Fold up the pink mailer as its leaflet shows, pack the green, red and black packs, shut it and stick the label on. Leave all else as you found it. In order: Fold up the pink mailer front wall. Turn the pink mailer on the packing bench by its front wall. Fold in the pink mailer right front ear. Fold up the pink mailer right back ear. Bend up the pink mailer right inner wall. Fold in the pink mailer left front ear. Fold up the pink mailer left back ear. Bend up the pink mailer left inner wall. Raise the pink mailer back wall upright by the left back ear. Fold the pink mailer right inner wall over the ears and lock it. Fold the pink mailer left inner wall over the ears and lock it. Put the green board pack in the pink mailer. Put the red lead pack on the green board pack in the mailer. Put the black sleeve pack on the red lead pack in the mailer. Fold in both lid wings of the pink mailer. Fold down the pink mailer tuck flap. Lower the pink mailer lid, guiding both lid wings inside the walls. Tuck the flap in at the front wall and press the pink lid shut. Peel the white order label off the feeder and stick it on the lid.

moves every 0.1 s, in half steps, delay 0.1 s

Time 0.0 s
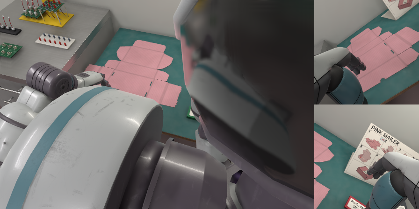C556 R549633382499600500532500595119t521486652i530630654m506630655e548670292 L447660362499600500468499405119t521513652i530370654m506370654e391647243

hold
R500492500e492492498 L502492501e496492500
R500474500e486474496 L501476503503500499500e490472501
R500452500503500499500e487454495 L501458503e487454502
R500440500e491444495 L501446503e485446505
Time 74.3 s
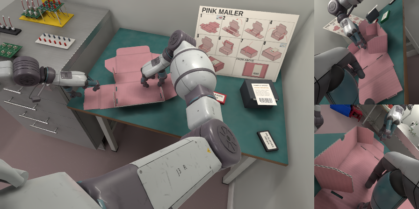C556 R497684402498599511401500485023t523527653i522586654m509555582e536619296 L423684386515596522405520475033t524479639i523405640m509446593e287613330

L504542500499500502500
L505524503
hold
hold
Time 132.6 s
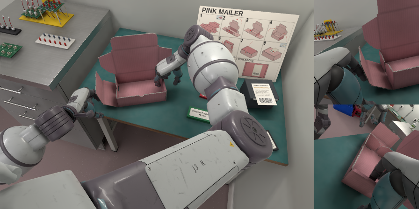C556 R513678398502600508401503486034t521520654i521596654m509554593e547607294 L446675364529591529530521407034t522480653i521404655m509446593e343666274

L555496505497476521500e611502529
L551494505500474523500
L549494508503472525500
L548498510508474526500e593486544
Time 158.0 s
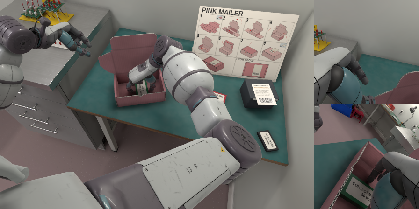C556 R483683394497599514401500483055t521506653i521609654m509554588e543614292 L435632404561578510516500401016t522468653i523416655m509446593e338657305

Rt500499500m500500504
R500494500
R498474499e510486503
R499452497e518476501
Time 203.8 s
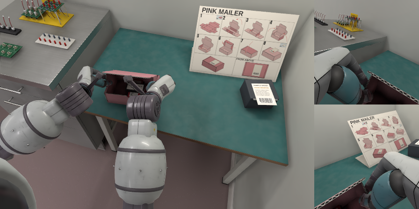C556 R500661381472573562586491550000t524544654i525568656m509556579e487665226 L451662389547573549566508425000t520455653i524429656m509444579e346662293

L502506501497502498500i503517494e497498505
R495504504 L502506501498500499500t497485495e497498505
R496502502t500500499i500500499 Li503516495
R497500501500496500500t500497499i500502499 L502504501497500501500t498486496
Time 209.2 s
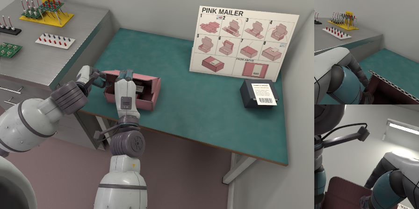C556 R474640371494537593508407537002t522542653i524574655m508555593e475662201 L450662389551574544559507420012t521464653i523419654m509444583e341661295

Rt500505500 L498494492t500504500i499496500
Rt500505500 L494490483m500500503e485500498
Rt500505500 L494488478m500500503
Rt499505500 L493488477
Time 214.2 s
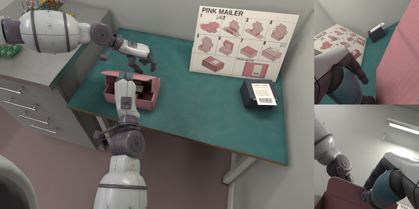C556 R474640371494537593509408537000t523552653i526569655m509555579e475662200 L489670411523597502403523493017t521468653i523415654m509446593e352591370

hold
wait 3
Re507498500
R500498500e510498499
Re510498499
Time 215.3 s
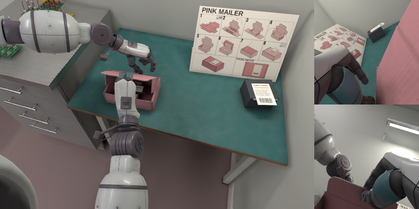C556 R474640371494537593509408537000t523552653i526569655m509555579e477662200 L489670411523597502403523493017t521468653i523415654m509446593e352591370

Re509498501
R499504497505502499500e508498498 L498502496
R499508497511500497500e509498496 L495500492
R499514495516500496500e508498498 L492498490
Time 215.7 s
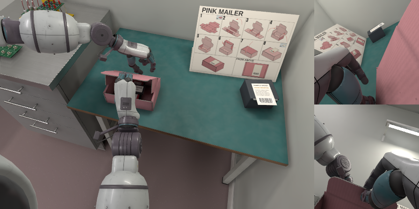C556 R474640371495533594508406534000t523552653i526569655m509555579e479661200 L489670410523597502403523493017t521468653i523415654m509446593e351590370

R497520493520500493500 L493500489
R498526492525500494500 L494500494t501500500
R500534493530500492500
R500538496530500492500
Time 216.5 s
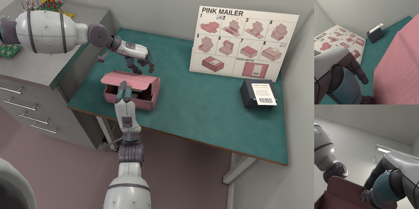C556 R473649367496501600501400501000t523553652i526570655m509555579e480662203 L487670409523597502403524493015t517466653i523415654m509446593e349590370

R504530512501500498500 Lt508505501
R503528514
R503528514 Lt509506501
R505526515 Lt509506501
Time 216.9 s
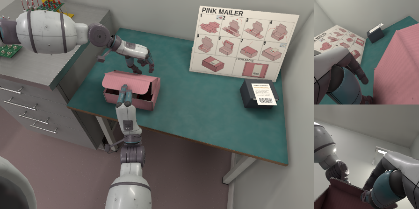C556 R473654368496499600500400499000t522551653i525569655m509555579e480663205 L487670409523597502403524493015t519466653i523415654m509446593e349590370

R506522517i504473487 Lt509506502
R507520520 L499502497t510506502
R506518522
R507516520
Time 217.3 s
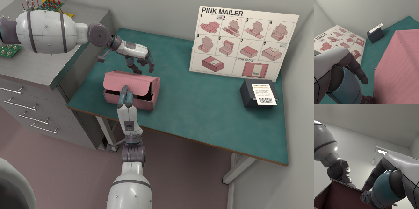C556 R474656369496497600500400497000t522551653i526570655m509555579e480663208 L488670409524597502403524493016t519467653i523415654m509446593e349590370

Lt511506501
Lt511507501
Lt512507501
hold
R500498507488502500500 Lt512508501
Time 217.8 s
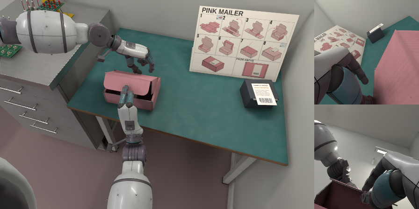C556 R474656370496497600500400497000t522550653i526570655m509555579e480664209 L488670409524597502403524493016t520467653i523415654m509446593e349590370

R496482502483502501500 Lt512508501
R496468500477502503500 L499484497
R496460502475502503500 L498458499497500501500t511507501e492470509
R498458503476500504500 L496434488e480450514
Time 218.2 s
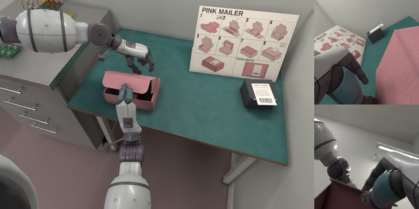C556 R473651369497508600502400508000t522551653i526569654m509555579e479662203 L488666410523597502403524493021t526472654i523415654m509446593e349588371

R500458504482500503500 L490428466t506503500e470440515
R501472503488500500500 L488428453500500500500t494496499e464438513
R499486502496500500500 L487430448t491494499
Rt502527488i504472487 L489454449t491495499
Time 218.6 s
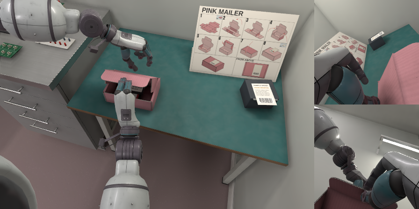C556 R473645370496517599504402517000t523552653i526569654m509555579e479662201 L485651401524597502403524493020t526471653i523415654m509446593e342575373

L491486457
R500500500 L495504474
L499504490
Lt500499500
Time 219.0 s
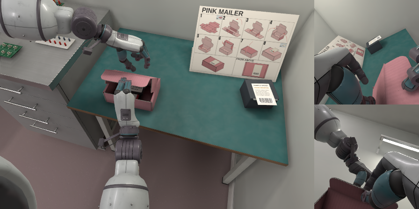C556 R473645370496517599504401517000t522552653i525569654m509555579e479662201 L484649395524597502403524493018t522469653i523415654m509446593e339573373

hold
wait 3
R503502499 L500502500
hold
L500502500
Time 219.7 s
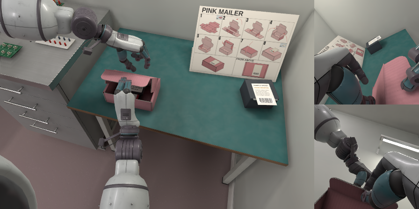C556 R473645370496517599504401517000t522552653i525569654m509555579e479662201 L484649395524597501403524493017t522468653i523415654m509446593e339573373

R502502501
hold
R500502500t501518493i503481492 L500504500
R497506498500502500500t500504499i501495499 L500516500500502500500
R494512494500504500500t500499500i500501500 L500524500
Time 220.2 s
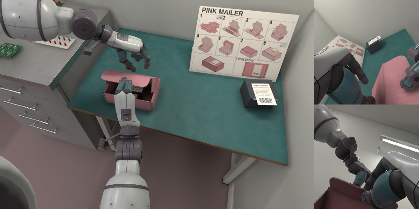C556 R473645370497516599504401516000t521552653i524570655m509555579e479662201 L484650395524597501403524494017t522468653i523415654m509446593e339574373

R494514494 L500518500500502500500
R496512495t501500499i500500499 L500506500
R498514496t501499500i500500499 L500504500
R497516493t501496500i500502500
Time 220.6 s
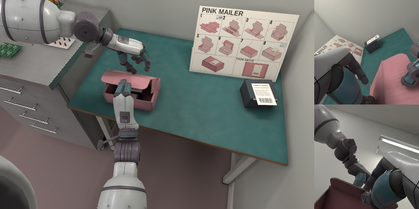C556 R473648368498516599504401516000t522550652i524572654m509555579e476662200 L484653395524597501403524495017t521468653i523415654m509446593e339576373

R497516493t500489500i499507500m500499505 L500504500
R499518495497500501500t500487501i499511500 Le503494502
R499526495496500500500i498510499m500499510 L500504500
R500532496495500501500i499507499
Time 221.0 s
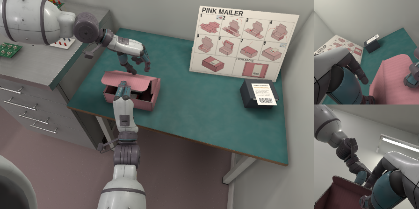C556 R472652367498518598504402518011t522538653i523585655m509554585e476661198 L484653395524597501403524495017t521468653i523415654m509446593e340575373

R501534498492500502500m500501505 L500506500
R502528504492500502500m500500503
R504524509486500503500i500497500m500500503
R505520515484500504500i500496501 L500502500
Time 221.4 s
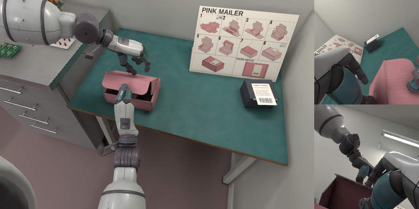C556 R472658367497524597506403524015t522536654i522589654m509554591e476661198 L484654395524597501403524495017t522468653i523415654m509446593e340576373

R505516519481500505500i500495501m500500502
R505512519481500505500i500495500
R504508521478500506500i501495500
R504506521475500506500
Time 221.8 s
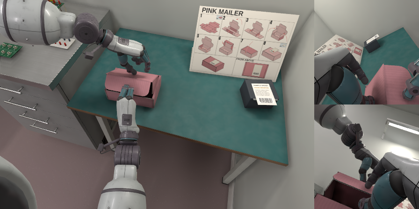C556 R473661371496537593509407537012t522536654i523584655m509554593e476662199 L484654395524597501403524495016t521468653i523415654m509446593e340576373

R504502521475500506500i500496500
R505500519475500506500
R503496518475500506500
R503494514478500506500
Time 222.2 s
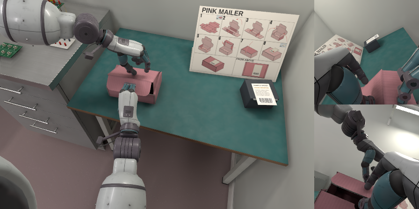C556 R474661374494552585513416552011t522536654i523581655m509554593e474663202 L484654395524597501403524495017t521468653i523415654m509446593e340576373

hold
R501502503496500500500i500500499
hold
hold
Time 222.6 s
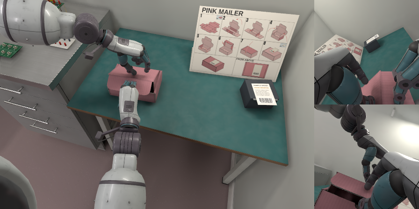C556 R474661375494556582514419557011t522536654i523581654m509554593e474663203 L484654395524597501403524495017t522468653i523415654m509446593e340576373

Ri500501500
hold
L503498511
Ri499501501 L508492537
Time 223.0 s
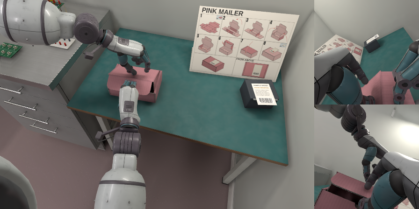C556 R474661375494556582514419557011t522536654i523582654m509554593e474663203 L484654395524597501403524495017t522468653i523415654m509446593e340576373

L514490567500498500500
L518504587e538522499
R501498503 L518520595500496500500e549532497
R503490502507496500500 L517530596500496500500e555538493
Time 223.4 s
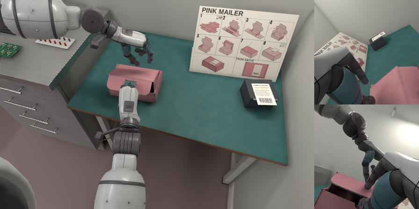C556 R474661374494556582514419557012t522536654i523583655m509554593e474663203 L487655411523597501403523493017t522468653i523415654m509446593e348581373

R506482501515494498500 L514534585500496500500
R506480501519494495500 L510554553
R504476505519498495500 L505566519
R501472505519500495500 L499558497503498499500
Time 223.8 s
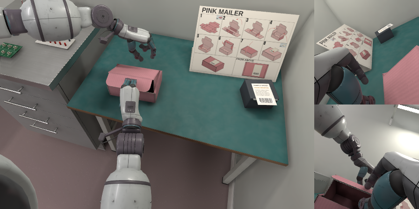C556 R475657375493547588510412547012t522536654i523583655m509554593e481662203 L490665423523597500403523492017t522468653i523415654m509446593e357591370

R499472506520500498500i500499499 L495540490e497516493
R500476507520500498500 L495522490
R502478508519500495500
R504478509519500495500
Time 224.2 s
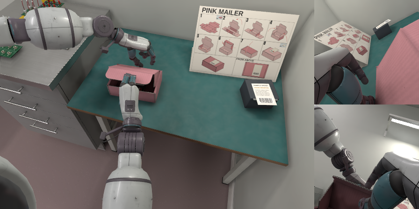C556 R475650377494534594507406534011t522536654i523582654m509554593e482663206 L489670422524597502403524491017t522468653i523415654m509446593e357593369

R503478511518500497500
R502476513518500497500
R503478511516500496500 L500500500
R501490505i500499501
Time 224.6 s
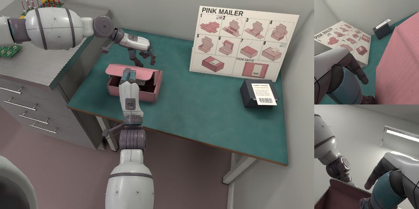C556 R476645380495522597505403522011t522536654i523582654m509554593e483663210 L489670422523597502403524491017t522468653i523415654m509446593e357593369

Ri500498501
Ri500498500
hold
hold
R497514489t499502499 L500500493
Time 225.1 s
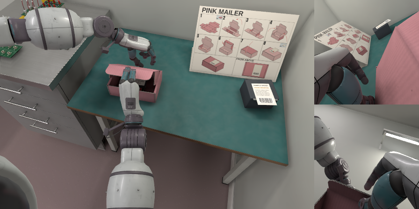C556 R476645380495521598504402521010t522536654i523580655m509554593e483663210 L489670422523597502403524491017t522468653i523415654m509446593e357593369

R494526478500502500500t499504499i500496500 L500500488500502500500
R494528478t500505499i501497499 L500500488
R497522489t501513497i502488497m500500497
R500526500t500501500i500501500m500501500 L500500500
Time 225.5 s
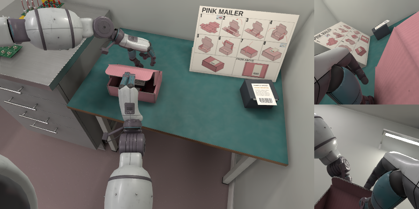C556 R475649376495520598505402521005t521540653i524578654m509554593e481663207 L489670420524597502403524492016t521468653i523415654m509446593e356593369

R501534503497500501500t501504499i501494499m500500499
R502534508493500500500t501510496i502487496m500500497 Lt501501501
R503532511490500501500t502518494i503479493
R504528516489500503500t501512495i502487495m500500496
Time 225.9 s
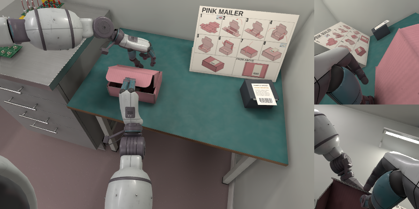C556 R475655377495523597505403523000t522547651i525571653m509554590e482663207 L489670420523597502403524492017t521468653i523415654m509446593e356593369

R504530521486500503500t501508498i501492498m500500496 Lt502501500
R506526529482500503500t501505499i501494499m500500496 Lt505502500
R507524535481500505500m500500496 Lt508503500
R509518540481500505500t501507498i500497499m500500496 Lt510504501
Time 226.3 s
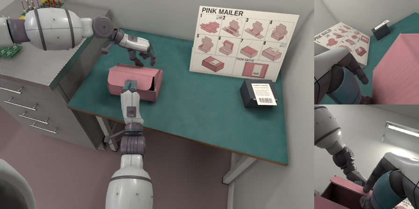C556 R476660379495530595507405531002t521541653i524573654m509554585e482663209 L489670421524597502403524493015t514466652i523415654m509446593e356593369

R507510539481500505500t501505498i500498499m500500496 Lt511504501
R507500535482500503500t500501500i500501501m500501497 Lt509503501
R506498529485500502500t499493502i498510503m500500509 Lt508503501
R505494526486500503500i498511503
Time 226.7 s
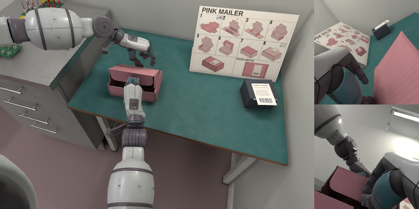C556 R477662386494541591509410542000t522547651i525569653m509555581e482664215 L489670421524597502403524493017t521468653i523415654m509446593e356593369

R504492524489500503500i498511503 Lt507502501
R502494515m500500504
Ri500501500 Lt503501500
R500498500i501496499m500500502 Lt501500500
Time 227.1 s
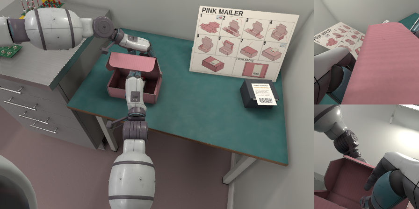C556 R478661390493547588510412547006t521541653i523581656m509554591e482665218 L489670420523597502403523493019t526470654i523415654m509446593e356593369

Lt500501500
Lt499500500
Lt498500500
hold
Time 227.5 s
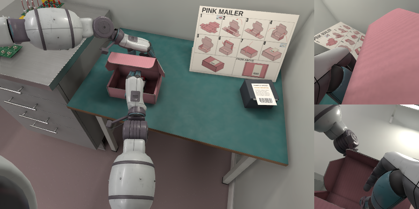C556 R478661390493546588510412547004t521541653i524577655m509554593e482665218 L489670420523597502403523492018t525470654i523415654m509446593e356593369

R500494481498498499500t500496500i499503500 Lt498505500i500496500
R499482451498492499500t500492500i499506500 Lt498508500i499492500
R506476427499486497500t500490500i498510500 Lt498510500i499489500
R518472422499478495500t501489500i499511500 Lt498511500i499489500
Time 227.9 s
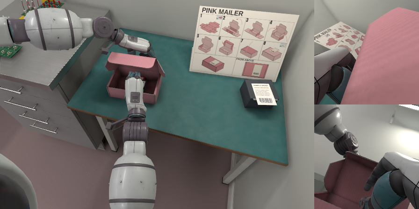C556 R478659384490547588508413548011t521536653i523580655m509554593e490662210 L489670420524597501403524492027t523475654i522410654m509446593e356593369

R531476437498474496500t501489500i499511500 L500490504t499511500i499489500
R542482460498472496500t500488500i499511499 L495474516t500514499i500489500
R548488478499472495500t500488500i499511499e669406506 L490460524499500497500t500515499i500489500
R551488484499470495500t500488500i500511500e661396519 L476456525500500493500t500508500
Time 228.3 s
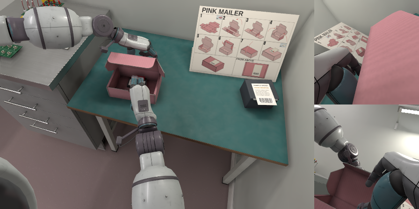C556 R483654372477549584496413549032t521522653i522594655m509554593e524645204 L488666422524597502403524492048t521489653i521396655m509446593e355591370

R552488482497470493500t500489500i500511500e649388524 L460460520502500489500
R555486482497468493500t500489500i500510500e636382530 L441458516501498487500
R559484479497466493500e626372538 L429458513500500484500t500499500
R560484482497462493500t500496500e616368548 L420458513501500482500
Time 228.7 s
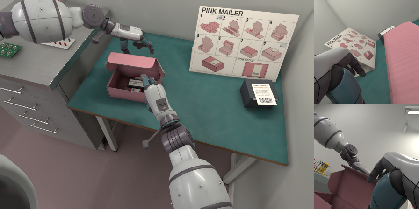C556 R493652368461552576482414548052t521508653i521608654m509554593e552621210 L480657426531595503405531492056t521495653i521390655m509446593e342591368

R561482488497462493500 L418462512502500480500
R559482498497462493500 L420464508501500479500e416528469
R555480510495464492500e549424566 L420464501502500478500e418530462
R549480523495464492500e528456570 L427466486502500478500
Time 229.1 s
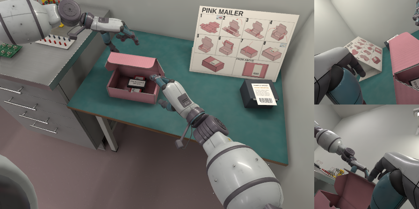C556 R505649365445555563465417543056t521506653i521610654m509554593e568600222 L464649428544590504411544492055t521494653i521390655m509446593e323596362

R542480535497462493500e511490579 L435474468501500475500
R537478550497462493500e495516590 L444476457502500473500
R532480563495462492500e481538603 L451486450501498475500
R529474573496462491500e470548617 L467484450503498476500
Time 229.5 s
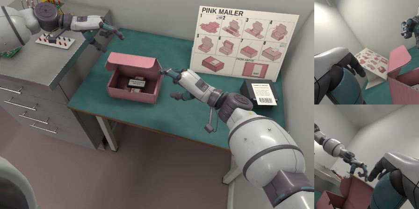C556 R514645372434559545451420533056t521506653i521610654m509554593e568602239 L451642421559581506420559493055t521494653i521390654m509446593e308606350

R525478575496464491500e457552630 L489502449500500481500
R515482576495464492500e452540639 L510512457499502486500
R499482576497466493500e451516643 L527510467500502488500
R478494564497470493500 L526518476500500493500
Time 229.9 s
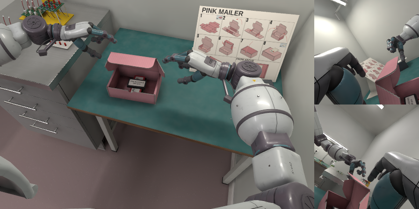C556 R518640386428564526439423521056t521506653i521610654m509554593e559609267 L450641412568573507428569493055t521494653i521390654m509446593e305615343

R460500548499478495500 L514510488
R448506532498486496500
R447510522499490497500
R457506517501492498500
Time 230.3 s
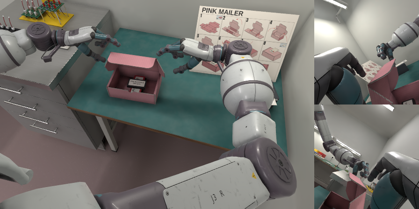C556 R510641395427566514435425513056t521506653i521610654m509554593e553610282 L453643409570571507429570493055t521494653i521390654m509446593e306617341

hold
R495502504
hold
hold
